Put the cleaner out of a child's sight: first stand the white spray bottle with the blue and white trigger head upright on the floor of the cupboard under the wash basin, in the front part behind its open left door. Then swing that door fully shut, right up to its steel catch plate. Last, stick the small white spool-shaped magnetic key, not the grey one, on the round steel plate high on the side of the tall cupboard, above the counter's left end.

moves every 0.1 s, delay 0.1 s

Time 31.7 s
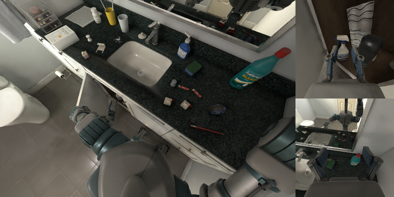C567 R602510325541540582590493458096e582558245 L413756345493524597600499508040e391665287 E535566

R501480498e492479498 L500479499e499482496
R501480498e492479498 L500479499e499482496
R500481498500500500500e493479498 L500480499e499482496
R501483499e495482499 L500482499e500484496
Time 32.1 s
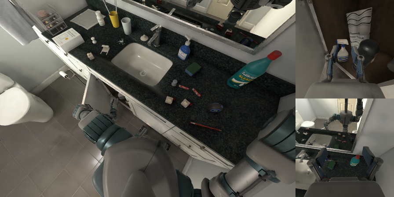C567 R606510331541540582590493458096e583557249 L416756350493525597600499508040e394666290 E535566

R501481499e493480499 L500480499e500482496
R501481499e494479499 L500479499499500500500e499481496
R500480498e494478498 L499478499e499480496
R501480498e493478498 L499478498e500481496
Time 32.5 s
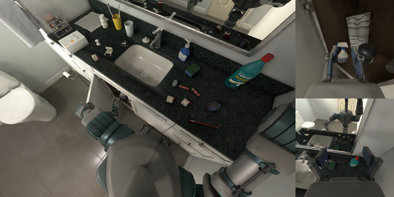C567 R610511336541541581590494458096e585557252 L420757355493525596600499508040e397667294 E535566

R501480498500500500500e493478498 L500479498e500482497
R502480498e492477498 L500479498e500482496
R501481498e494479499 L500479499e500483496
R500481498e495480500 L500479499e500483496
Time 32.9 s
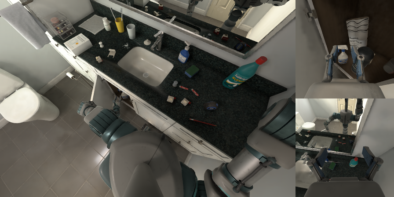C567 R613512340541541581590494458096e585557255 L422757358493526596600499508040e399667296 E535566

R501481499500500500500e494480500 L500480499500500501500e501483496
R501480499e494478499 L500479499e500482496
R501481498e496480500 L500479499e501483495
R501484498e501486503 L500483498e502485494
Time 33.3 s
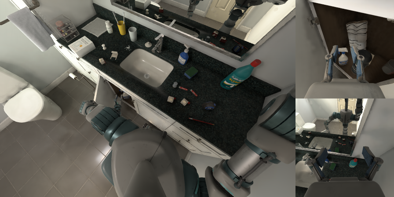C567 R615513344541541581590493458096e586557258 L424758361492526596600500508040e401668297 E535566

R501488498e502490504 L500487498e503489495
R502493498e499494503 L500491499e502494496
Re497497502 L500495499e500498497
Le500500498
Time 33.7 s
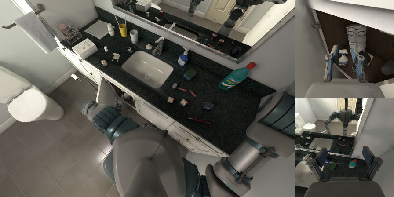C567 R617515346541541581590493458096e588560261 L425760363492526596600500508040e403671297 E535566

hold
R500498497
hold
L499497499
L496495496498501500500
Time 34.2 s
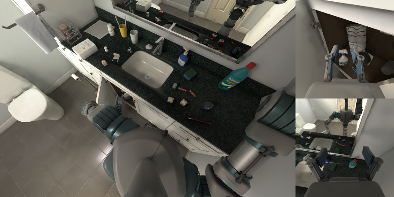C567 R617515346541541581590493458096e588561261 L425760363492526596600500508040e403671297 E535566

L492491492496503501493
L485485486493507502500
R500498497 L479481482490509503490
L474477478488511503500
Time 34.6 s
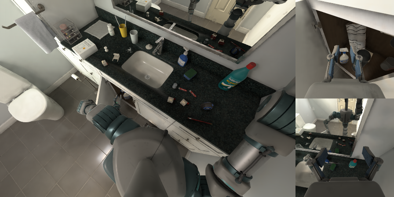C567 R617515346541541581590493458096e588561261 L420756358498533594600502501030e394659299 E535566

L472475476486512503494
L471474475486513504500
L471475475486513504495
L470474474486513504500
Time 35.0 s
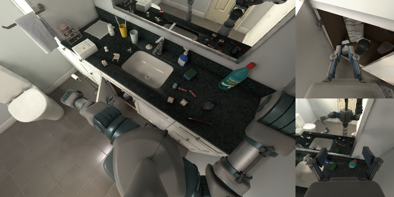C567 R617515346541541581590493458096e588561261 L408746348512552584598505483018e387636308 E535566

L470474474486512504494
L470475474486512504500
L470475474486513503500
L469475475487512503500
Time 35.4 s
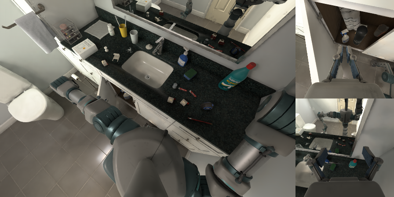C567 R617515346541541581590493458096e589561261 L395735337523570568593505464009e389617316 E535566

L468476476487511504491
L464480479489510503500
L460486484492507502500
L455495490495504501500
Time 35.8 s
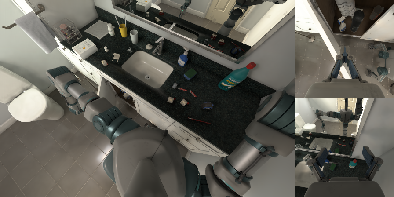C567 R617515346541541581590493458096e588561261 L381727327529581550586501449000e392610320 E535566

L454503495
L460514497
L471523499
L485532500501500501500
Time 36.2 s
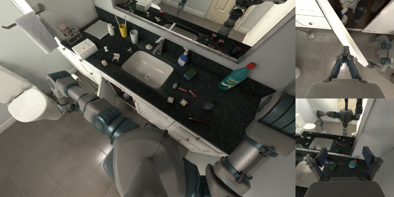C567 R617515346541541581590493458096e589561261 L363730325530583547585499447000e387620313 E535566

L498535500
L512529499
L523519499
L534509499502501499500
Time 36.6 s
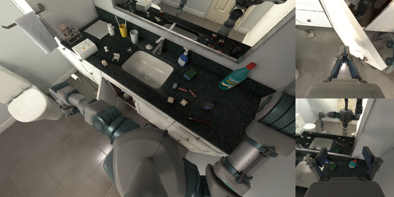C567 R617515346541541581590493458096e589561261 L364744325530583547585499447000e386628307 E535566

L542502499505503497500
L546498501507505495500
L548498504509507493500
L549498508511509492500
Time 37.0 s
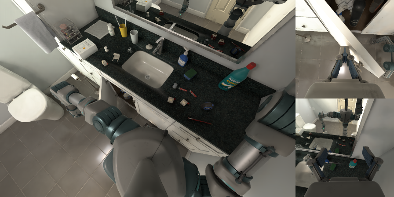C567 R617515346541541581590493458096e589561261 L382746326537577552582500442000e386628308 E535566

L549498510511510491500
L549498513511509490500
L548498515511509489500
L547498518510509489500
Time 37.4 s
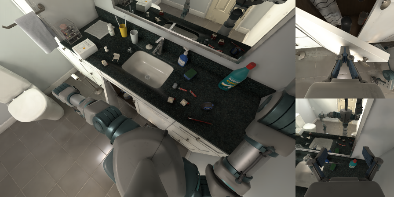C567 R617515346541541581590493458096e589561261 L403746332553562557573500432000e386634307 E535566

L545498521510509489500
L542499523509509490500
L538499523508508490500
L533498523507507491500
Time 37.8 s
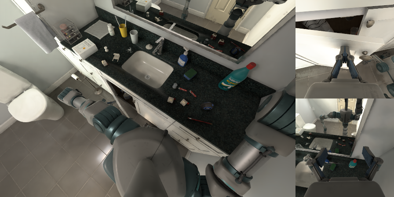C567 R617515346541541581590493458096e589561261 L421746342569544557563500423000e389643305 E535566

L529498521506507492500
L524498519505506493500
L519498517505504494500
L516498515504504494500
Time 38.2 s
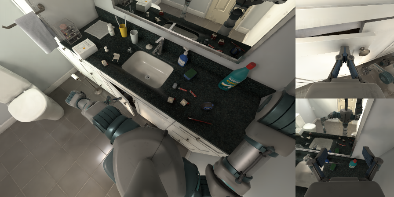C567 R617515346541541581590493458096e589561261 L433746351579531553556500417000e393652305 E535566

L514498512503503495500
L511498510502502497500
L508498508502502498500
L505498505501501498500
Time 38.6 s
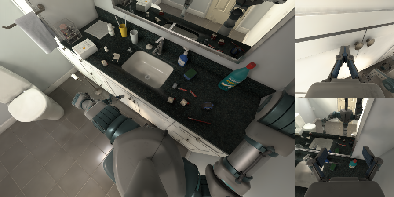C567 R617515346541541581590493458096e588561261 L438746357583523550552500415000e397657306 E535566

L503498502501501498500
hold
L501498499
hold
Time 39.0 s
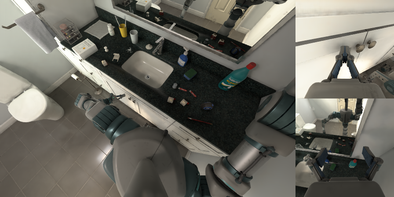C567 R617515346541541581590493458096e588561261 L439746358584521550551500414000e398659306 E535566

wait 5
E502492
E507468
E514436
E521406
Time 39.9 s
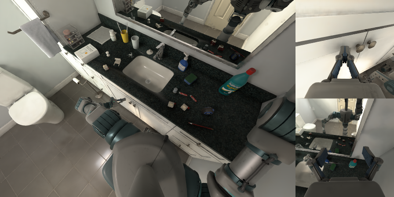C561 R619517342543541580589493456096e589563257 L442749358585521548549500413000e400661306 E537560

E524392
E523397
E517422
hold
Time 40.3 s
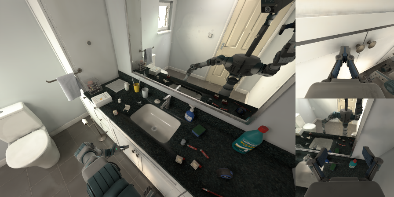C536 R629527326550541576585493448096e592573245 L454759358589521540541500409000e407671311 E542535

hold
hold
hold
hold
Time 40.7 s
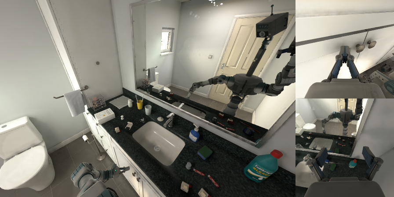C532 R631529324551541576584493447096e592575243 L456761359590521539540500408000e408673312 E543531

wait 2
L499494497500499500500
L497490495500497500500
L493484493501495499500
L491478492501494498500
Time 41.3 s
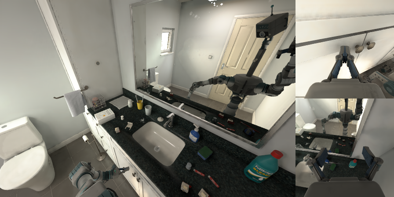C532 R631529324551541576584493447096e592575243 L455758357588520543543500410000e405669312 E543531

L488472490501492498500
L486467488502490498500
L486465490502488497500
L487466492501487497500
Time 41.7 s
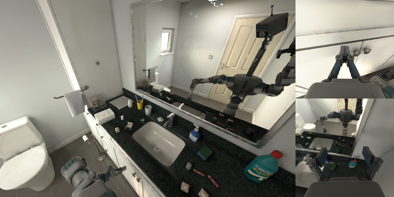C532 R631529324551541576584493447096e592575243 L449745353581517556556500417000e399656314 E543531

L489468496501485498500
L491470500501484499500
L493472504501483499500
L494474506500483499500
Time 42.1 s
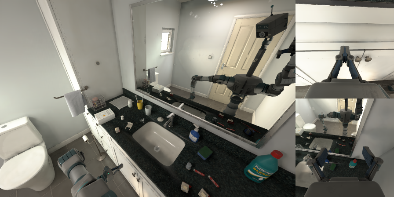C532 R631529325551541576584493447096e592575243 L445733353566516573574500433000e399644318 E543531

L494476507500482499500
L494476508500482500500
L494476507500482500500
L494475507500482500500
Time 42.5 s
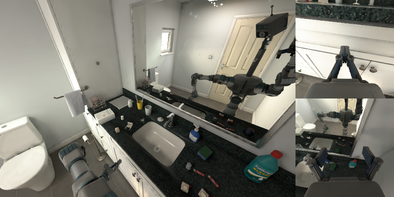C532 R631529325551541576584493447096e592575243 L442723357545517588589499455000e401636322 E543531

L494475507500481500500
L494476507500481500500
L494476506500482500500
L494476506500482500500
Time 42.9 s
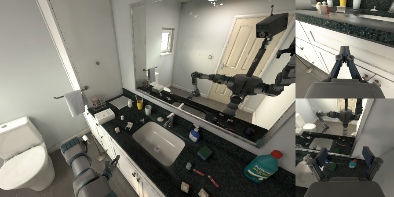C532 R631529324551541576584493447096e592575243 L439713360519519596598499481000e403629325 E543531

L494476506500482500500
L494476506499482500500
L493475507500482500500
L493475506500481500500
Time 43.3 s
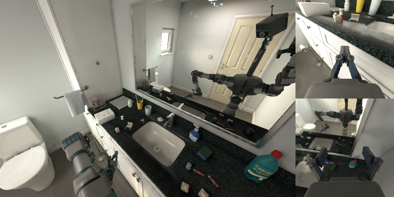C532 R631529324551541576584493447096e592575243 L436704363492520598600500508000e406623328 E543531

L495476506499482500500
L498477508498484500510
L503477511496487500508
L510478515494491499514
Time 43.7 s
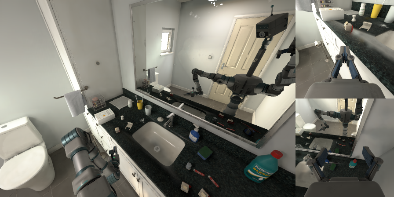C532 R631529324551541576584493447096e592575243 L435694367470524592595500531009e408615329 E543531

L518480520492496499500
L524481523489501498518
L531481527487505497500
L536482530485507496515
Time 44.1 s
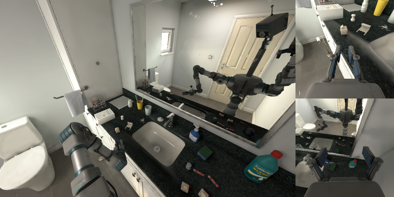C532 R631529324551541576584493447096e592575243 L445687378470539587595502532025e410604327 E543531

L538483531484508496500
L538482531484509496514
L536482529485509496500
L535483527486509496509
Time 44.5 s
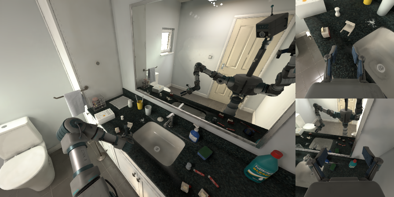C532 R631529324551541576584493447096e592575243 L461680392483560578598503520047e413596326 E543531

L529486523488508497500
L523489518491506497500
L516492513494504498500
L510494508496503499500
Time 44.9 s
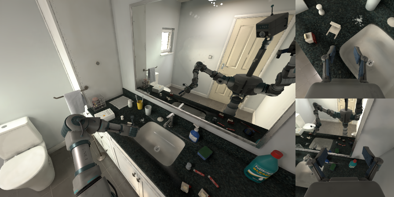C532 R630529324551541576584493447096e592575243 L471676401492571570599501511054e417593328 E543531

L505496502
L501498499500501499503
L499498498500500500500
L499498498500500500500
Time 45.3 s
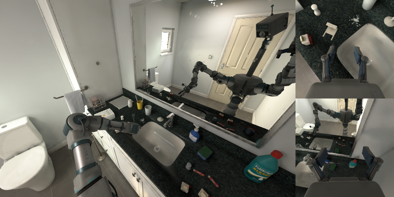C532 R630529324551541576584493447096e592575243 L472675402493572569600500510057e418593328 E543531

hold
hold
B500503500
B500513500
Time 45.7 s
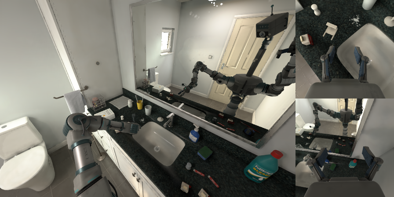C532 R630529324551541576584494447096e591575244 L472675402493572569600500509057e418593329 E543531

B499527500
B498541500
B498552499
B498559499
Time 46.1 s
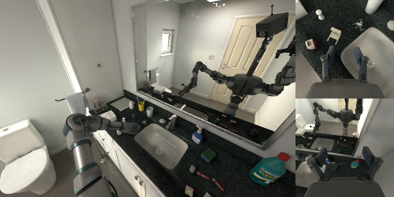C532 R628530326550541576585494447096e586575248 L469674405493572569600501510057e413594332 E543531

B498562500
B498561500
B499556500
B499548500
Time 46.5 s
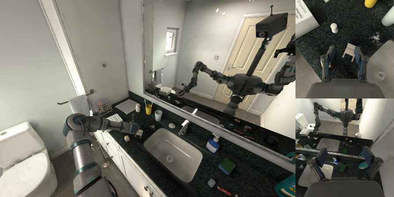C532 R630529325551541575584493447096e593575242 L473676402494572569600499509057e419593327 E543531

B499538500
B499526500
B499513500
hold
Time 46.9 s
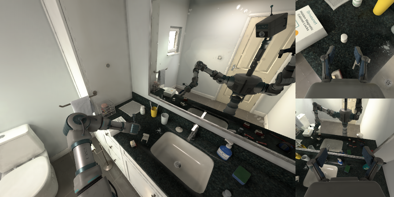C533 R633528322551541575584493447096e597575239 L475676400494572569600499509057e422592325 E543531

R506501491500500501500 L504495495
hold
hold
hold
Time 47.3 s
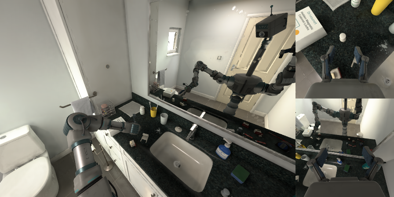C532 R632530323551542575584494447096e592575243 L473674402493572569600501510057e418592329 E543531

hold
hold
hold
hold
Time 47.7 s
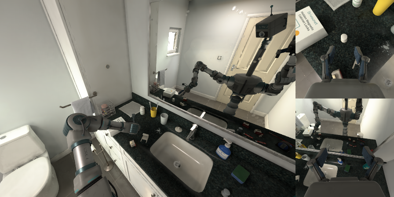C532 R630529324551542575584493447096e591575243 L472675402494572569600500510057e418593328 E543531

R502499496 L500501501 B500500500
L500506507
L498513515
L497519521
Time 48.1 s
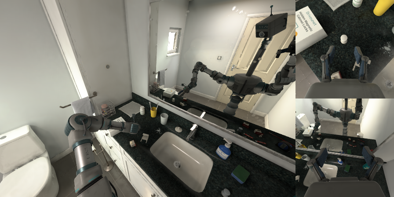C532 R630529324551542575584493447096e591575243 L472679406493572569600500510057e419596331 E543531

L497522524
L497522523
L497519520
L498516516
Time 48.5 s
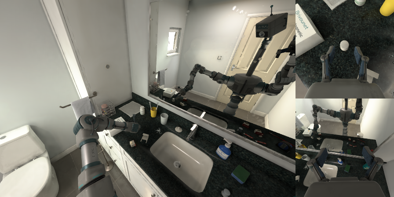C532 R630529325551542575584493447096e591575243 L470689417493572569600500510057e424602336 E543531

R500499496 L499513512
L500511510
L500508506
L500505503
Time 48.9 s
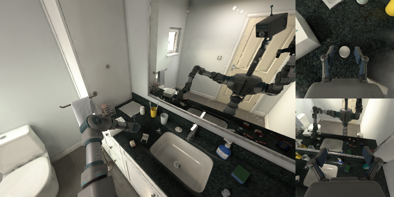C532 R630529324551542575584493447096e591575243 L469695422493572569600500510057e428605340 E543531

hold
L500498499
hold
L500498498500500500460
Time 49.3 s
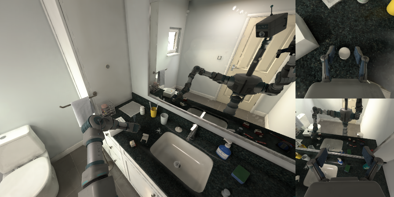C532 R630529324551542575584493447096e591575243 L469696422493572569600500510057e429606340 E543531

L500498498500500500460
L500497498500500500460
L500497498500500500462
hold
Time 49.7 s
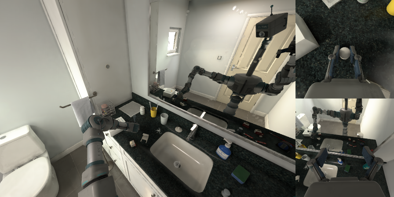C532 R630529324551542575584493447096e591575243 L469696422493572569600500510027e429605340 E543531

L500498499
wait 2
L499494498
L499489497
L499481496
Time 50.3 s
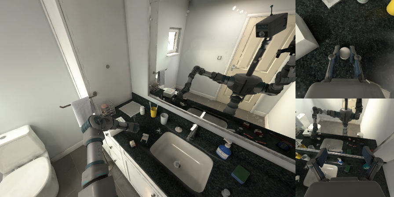C532 R630529324551542575584493447096e591575243 L469695422493572569600500510027e428605339 E543531

L499475495
L499468496502500502500
L498464498504500504500
L497461501506499506500e500486494
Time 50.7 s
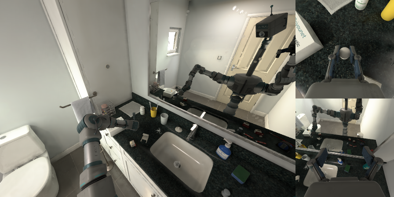C532 R630529324551542575584493447096e591575243 L469684421493571570600501509027e426598336 E543531

L496462503507499507500
L495463506509499510500
L495464508512499511500
L495465509513499512500
